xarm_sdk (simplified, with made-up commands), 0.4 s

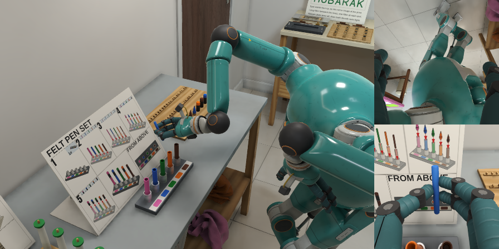R 606 -72 159, 77 -50 -41, -53 -84 3, 4, tips 0 -12 145, 12 9 146, -12 9 146. L 248 320 211, -34 -24 -91, 60 -80 -1, 126, tips 0 75 145, 12 -74 147, -12 -74 147. Base. Camera 628 976 888, -9 -82 -56, -99 11 0
right.set_servo_cartesian([605.7, -71.9, 158.9, 175.5, -66.0, -28.2])
right.set_gripper_position(25)
right.move_thumb(0.0, -11.8, 144.9)
right.move_index(11.5, 9.3, 146.4)
right.move_middle(-11.5, 8.8, 146.3)
left.set_servo_cartesian([248.1, 320.1, 210.6, -179.2, 24.4, 37.0])
left.set_gripper_position(850)
left.move_thumb(0.0, 75.1, 145.4)
left.move_index(11.5, -74.1, 146.5)
left.move_middle(-11.5, -74.1, 146.5)
base.move(0.0, 0.0, 0.0)

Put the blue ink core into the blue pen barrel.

right.set_servo_cartesian([621.6, 36.2, 167.4, 162.6, -83.0, -14.5])
right.set_gripper_position(0)
right.move_thumb(0.0, 0.6, 139.0)
right.move_index(11.5, -0.6, 142.3)
right.move_middle(-11.5, -1.3, 141.9)
left.set_servo_cartesian([248.0, 320.1, 210.3, -179.3, 24.5, 37.0])
base.move(-0.2, 0.0, 0.0)
